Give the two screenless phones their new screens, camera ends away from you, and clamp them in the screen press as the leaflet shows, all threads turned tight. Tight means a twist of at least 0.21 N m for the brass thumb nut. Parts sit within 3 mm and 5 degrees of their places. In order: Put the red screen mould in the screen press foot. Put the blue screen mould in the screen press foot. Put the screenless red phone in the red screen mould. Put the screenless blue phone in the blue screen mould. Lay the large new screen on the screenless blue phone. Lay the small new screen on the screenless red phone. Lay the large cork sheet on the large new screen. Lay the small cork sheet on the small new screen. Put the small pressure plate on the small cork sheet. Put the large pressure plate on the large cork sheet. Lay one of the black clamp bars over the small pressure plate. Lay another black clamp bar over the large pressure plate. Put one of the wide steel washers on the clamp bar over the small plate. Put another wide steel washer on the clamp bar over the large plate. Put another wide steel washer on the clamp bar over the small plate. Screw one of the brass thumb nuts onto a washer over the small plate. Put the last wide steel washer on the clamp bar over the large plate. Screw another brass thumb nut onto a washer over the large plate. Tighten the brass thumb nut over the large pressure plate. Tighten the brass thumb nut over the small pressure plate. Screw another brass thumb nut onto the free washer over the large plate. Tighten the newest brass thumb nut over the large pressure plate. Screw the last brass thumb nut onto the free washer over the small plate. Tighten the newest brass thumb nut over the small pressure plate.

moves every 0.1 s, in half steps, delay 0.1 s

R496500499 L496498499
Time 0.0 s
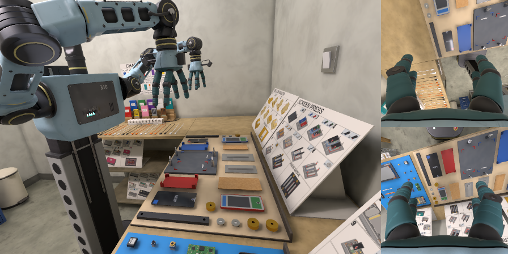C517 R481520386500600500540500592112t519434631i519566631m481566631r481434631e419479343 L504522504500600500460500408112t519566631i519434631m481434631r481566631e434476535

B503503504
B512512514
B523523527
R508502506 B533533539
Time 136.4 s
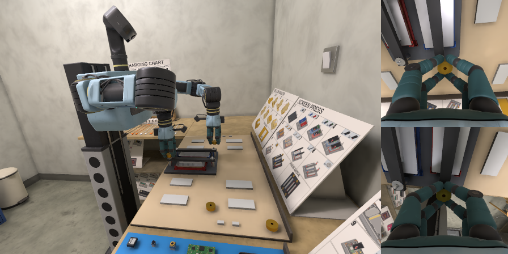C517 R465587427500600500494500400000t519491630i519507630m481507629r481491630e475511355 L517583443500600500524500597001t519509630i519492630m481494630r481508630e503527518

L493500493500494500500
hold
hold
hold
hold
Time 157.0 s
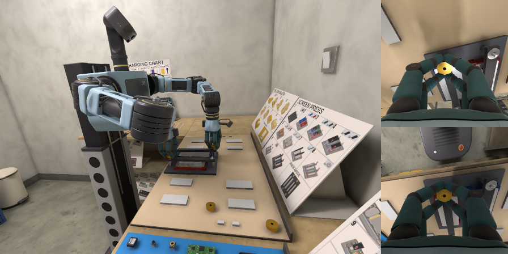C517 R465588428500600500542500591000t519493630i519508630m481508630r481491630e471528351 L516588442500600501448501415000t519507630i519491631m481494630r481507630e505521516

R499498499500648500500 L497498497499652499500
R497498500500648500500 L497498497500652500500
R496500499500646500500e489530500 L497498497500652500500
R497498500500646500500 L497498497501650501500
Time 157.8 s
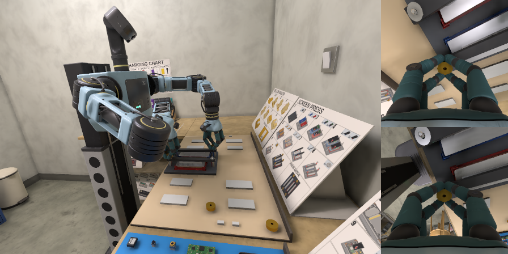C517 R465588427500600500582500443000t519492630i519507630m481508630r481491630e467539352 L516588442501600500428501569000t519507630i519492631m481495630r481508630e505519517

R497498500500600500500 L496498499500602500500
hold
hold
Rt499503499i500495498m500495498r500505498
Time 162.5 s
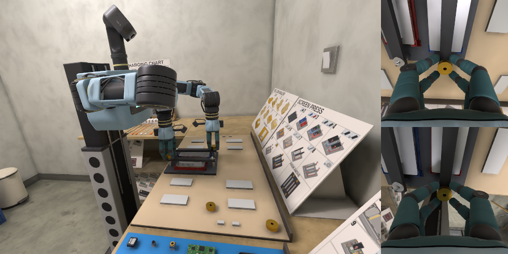C517 R465587428500600500491500400017t518483631i519517631m481517631r481483631e475510356 L516588442500600500513500599017t518516631i519483631m481483631r481517631e503527517

hold
hold
hold
L501498501
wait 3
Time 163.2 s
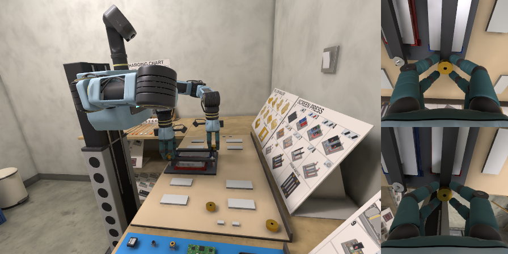C517 R465587428500600500491500400017t518483631i519517631m481517631r481483631e475510356 L516588442500600500513500599017t518516631i519483631m481483631r481517631e503527517

R497500500500502500500t500505500i500495500m500495500r500504500 L497498500500504500500t500495500i500505500m500505500r500495500
R497500500500506500500 L497498500500506500500
R497500500500508500500t500505500i500495500m500495500r500504500 L497498500500508500500t500495500
R500498500500510500500t500505500i500495500m500495500r500504500 L497500500500510500500t500501500i500505500m500505500r500495500
R499498499500512500500t500505500i500499500m500495500r500504500 L497500500500512500500i500505500m500505500r500495500
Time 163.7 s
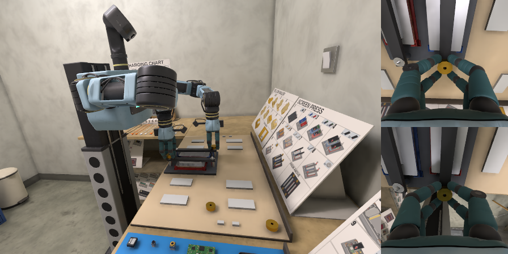C517 R465588428500600500488500401009t518488631i519513631m481512631r481487631e475510356 L516587442500600500517500599009t518513631i519488631m481487631r481512631e503527517

R499498499500522500500t500506500m500495500r500504500 L497500500500522500500i500505500r500495500
R497500500500558500500t500500499i500501500m500500499r500505500 L497500500500560500500i500499500m500505500r500501500
R497500500500600500500t500500499m500501499r500505500 L497500500500602500500m500505500
R497500500499632499500r500506500 L499500501500634500500t500498499i500504498m500503499r500495498
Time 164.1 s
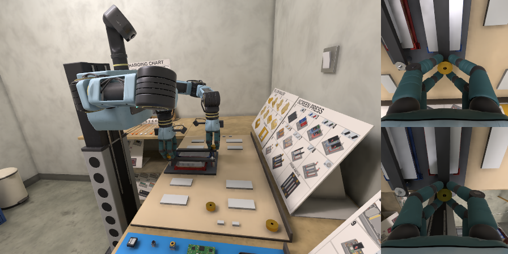C517 R465587428500600500467500406006t519490632i519512631m481511632r481490631e475512355 L516587442500600499538501593010t518515631i519489632m481492631r481512632e503526517

R497500500499644499500t500504499i500497499m500496499r500502499 L499500501501646499500t500495498i500511496m500506497r500489496
R497500500500646500500t500507498i500492497m500491497r500506497 L499498501501650499500t500492497i500515494m500509495r500485494
R499500499500646500500t500510496i500487494m500486495r500510494e494522491 L497498500500650500500t500492497i500515494m500510494r500486494
R499500499500646500500t500510496i500486494r500512494 L499498501500650500500
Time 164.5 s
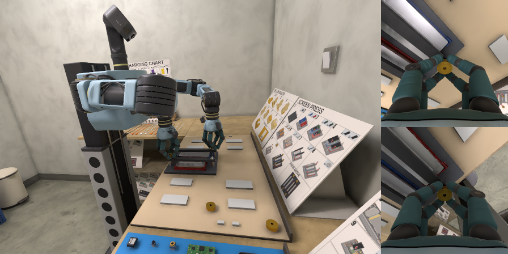C517 R465587428500600500412500452006t519490631i519512631m481510631r481492631e474515354 L516588442500600500590500543005t519512630i519490631m481494630r481508631e504525517

R497500500500646500500m500488495r500512494 L499498501499650499500
R497500500500648500500 L500498500499650499500
R497500500500648500500e494522494 L500498500500650500500
R499500499500646500500 L500498500500650500500
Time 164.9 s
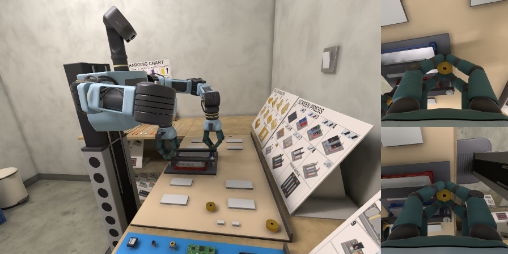C517 R465588428500600500411500546000t520494630i519508630m481507630r481493630e473521353 L516588442499600500585500447003t519510629i519491631m481494630r481507630e504524517

R499498499500646500500 L500498500500650500500
R499498499500646500500 L500498500499650499500
R497500500500646500500 L500498497499650499500e503484494
R497500500500646500500 L500498497499650499500
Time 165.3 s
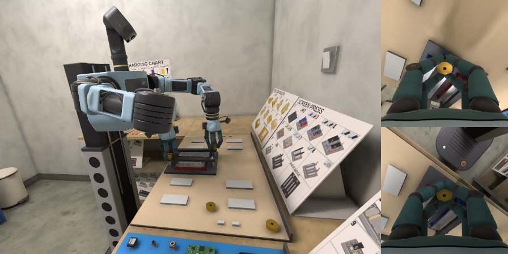C517 R465588428500600500467500595000t520494630i519508630m481507630r481494630e472524352 L516588442499600500523501403002t519510629i519491631m481494630r481507630e504523517

R497500500500646500500 L500498497500650500500
R497498500501648501500e489528497 L500498497500650500500
R497498500501648501500 L500498497500650500500
R497500500500646500500 L497498497499650499500
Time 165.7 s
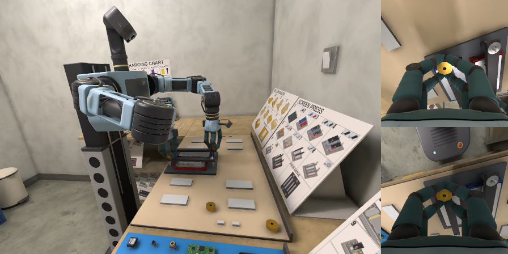C517 R465588428500600500551500586000t520494630i519508630m481506630r481494630e471529352 L516588443500600501438500421002t519510629i519492631m481494630r481507630e505520516

R497500500500646500500 L497498497499650499500
R496500501500646500500e489528500 L497498497500650500500
R496498501501646499500 L497498497500650500500
R496498501500646497500 L497498497500650500500
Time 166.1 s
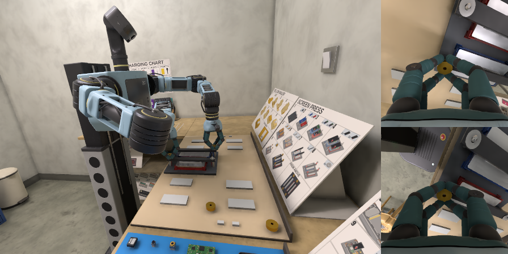C517 R465588427499600500600500505000t520494630i519508630m481506630r481494630e468536351 L516588443500600501400500509002t519510629i519492631m481494630r481507630e505519516

R496498501499646499500 L497498497500650500500
R497500503500646500500 L497498497500650500500
R499500501500640500500e487532504 L496498499500642500500
R499498501501600499500 L496498499500602500500
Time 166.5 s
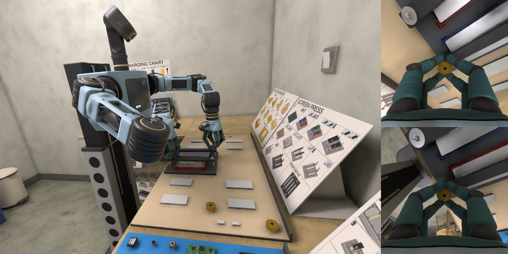C517 R465588427500600500568500427000t520494630i519508630m481506630r481494630e465542352 L517588442501600500445500583002t519510629i519492631m481494630r481507630e505518517

L496498499500554500500
hold
hold
hold
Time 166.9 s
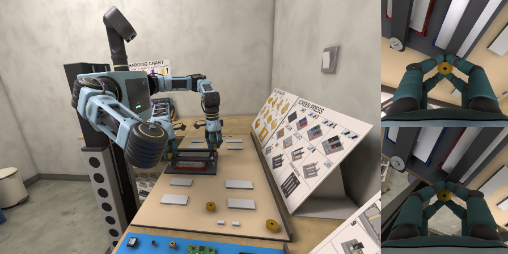C517 R465588427500600500541500409000t520494630i519508630m481506630r481494630e465543352 L516588442501600500476500597002t519510629i519492631m481494630r481507630e505518517

R499498501500496500500t499506497 L497498500500496500500
R499498501500490500500t499502498i500493497m500495497r500506497 L497498500500490500500t500498499i500508496m500505497r500493496
R499498501500474500500t499495501i500502500m500504500r500497500 L497498500500474500500t500503501i500499499m500496500r500502499
R499498501499454499500t499490501i500507501m500510501r500490501 L497498500500454500500t499506501i500492500m500490501r500509500
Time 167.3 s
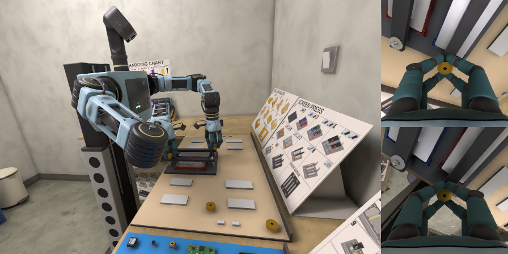C517 R465588427500600500546500411000t520493630i519509630m481507630r481493630e465543352 L516588442500600500470500596003t519511630i519492631m481493630r481508630e505518516

R499500501499418499500t499489502i500508501m500511502r500490501 L497498500500418500500t499506501i500491500m500490501r500509501
R499500501500386500500t499490501i500507501m500510502r500490501 L497498500500384500500t499505501i500491500m500490501r500509501
R499500501500366500500t499496500i500504500r500493500 L497498500500362500500t500502501i500495501m500496501r500506501e500500500
R499498499500358500500t500499500i500501500m500501500r500498500 L497498500500354500500i500499500r500502500
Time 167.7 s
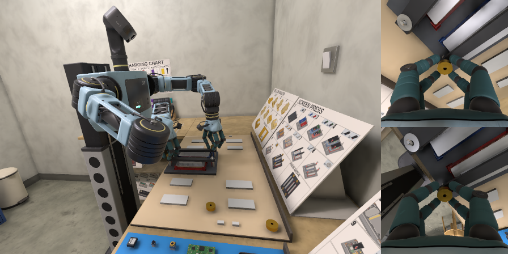C517 R465588428501600500582499442018t519482631i519517631m481517631r481483631e466541352 L516588442500600500429500571017t518517631i519483631m481483631r481517631e505519516

R497498500500356500500t500501500r500501500e514460497 L497498500500354500500m500501500
R497500500500356500500 L497500500500354500500i500501500r500499500
R499500501500356500500t500501500 L499500501500352500500r500499500
R499500501500356500500 L499500501500352500500
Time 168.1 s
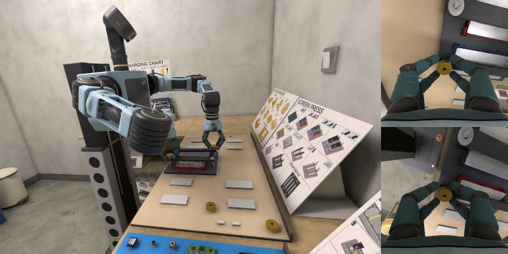C517 R465588428501600500594499534018t519483631i519517631m481517631r481483631e469533351 L516588442500600501402500481018t518517631i519483631m481483631r481517631e505519516

R499498501500356500500 L499498501500352500500r500499500
R499498499500356500500 L497498500500354500500
R497498500499356501500e511468503 L497498500501352499500
R497500500499356501500 L499500501501352499500
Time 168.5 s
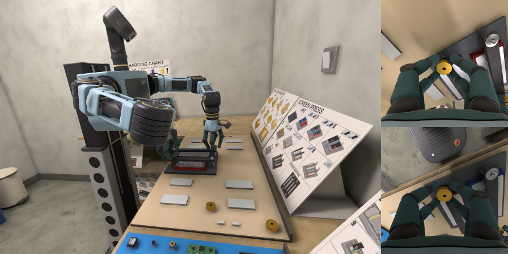C517 R465588427500600501546499589018t519483631i519517631m481517631r481483631e470529351 L516588442499600500443500418018t518517631i519483631m481483631r481517631e505520516

R499500501500356500500 L499498501501352499500
R499500501500356500500 L499500501500352500500
R500498500500356500500e508470506 L497500500500352500500
R499498501500356500500 L497500500500354500500e500502500
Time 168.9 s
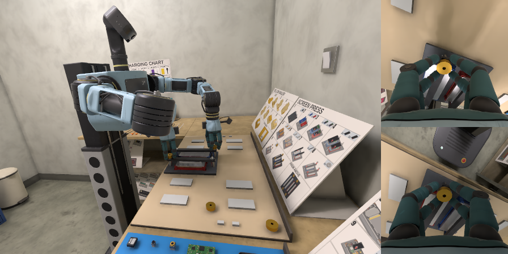C517 R465588428500600500462500593018t519483631i519517631m481517631r481483631e472524352 L516588442499600500527501404018t518517631i519483631m481483631r481517631e504522517

R500498500500356500500 L500498500500354500500
R497500500500356500500 L499498501500354500500
R497500500500356500500 L499498501500352500500
R497500500500356500500e507468507 L497498500501352499500
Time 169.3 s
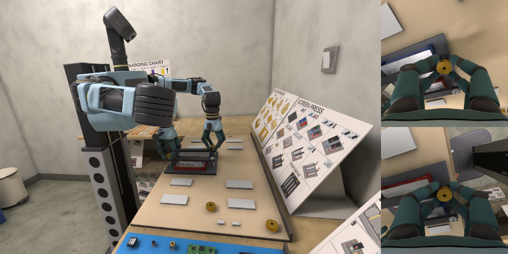C517 R465588427499600500405499532018t519483631i519517631m481517631r481483631e473520353 L516588442499600500591501459018t518517631i519483631m481483631r481517631e504523517

R499498501500356500500 L497500500500352500500
R500498500500356500500 L497500500500352500500
R499498501500356500500 L499500501500352500500
R497500500500356500500 L499498501500352500500
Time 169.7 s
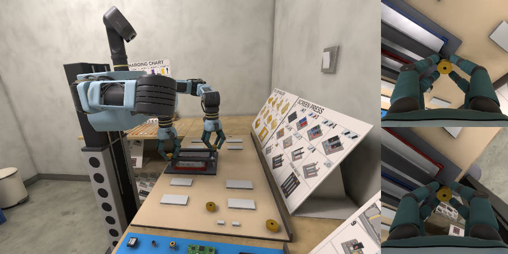C517 R465588428499600499414499449018t519483631i519517631m481517631r481483631e475515355 L516588442500600499590500544018t518517631i519483631m481483631r481517631e504525518

R497500500501356499500 L497500500500352500500
R499500499501364499500 L499498499500362500500
R500498500500404500500 L499500499500402500500
R497500500500450500500 L499498499500448500500
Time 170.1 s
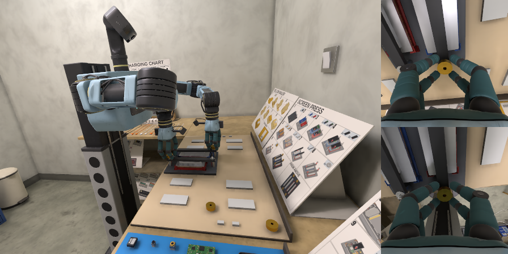C517 R465588428500600500485500401018t519483631i519517631m481517631r481483631e475511356 L516588442500600500520500598018t518517631i519483631m481483631r481517631e503528517

L499498501
hold
hold
R500498500500504500500t500505500i500495500m500495500r500505500 L497500500500504500500t500494500i500505500m500505500r500495500
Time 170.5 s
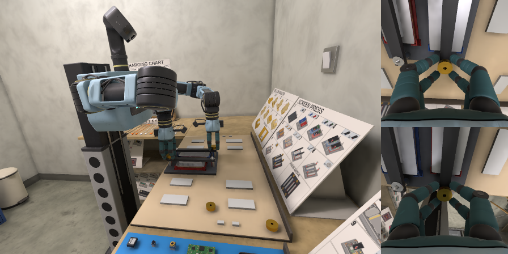C517 R465588428500600500492500400018t519483631i519517631m481517631r481483631e475511356 L516588442500600500512500599018t518517631i519483631m481483631r481517631e503528517

R500498500500506500500 L497500500500506500500
R500498500500508500500t500505500i500495500m500495500r500505500 L497500500500508500500t500494500i500505500m500505500
R497500500500510500500t500505500i500495500m500495500r500505500 L499500501500510500500t500494500i500505500m500505500r500495500
R497500500500512500500t500505500i500495500m500494500r500505500 L499498501500512500500t500500499i500505500m500505500r500495500
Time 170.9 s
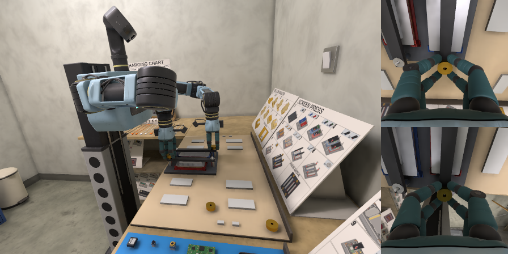C517 R465588428500600500489500401008t519488631i519512631m481513631r481488631e475511355 L516588442500600500516500599008t518512632i519488631m481488631r481513631e503528517

R497500500500522500500t500506500i500497500m500500499r500501500 L499498499500522500500i500505500m500505500r500495500
R497500500500558500500t500506499i500500499 L499498499500560500500i500505500m500499500r500494500
R497500500500600500500t500504498i500493497m500493497r500507497e499508496 L499500499500600500500t500497499i500503498m500503498r500496498
R497500500500630500500t500507495i500487494m500485494r500513494 L499500501500630500500t500493498i500509496m500509496r500490495
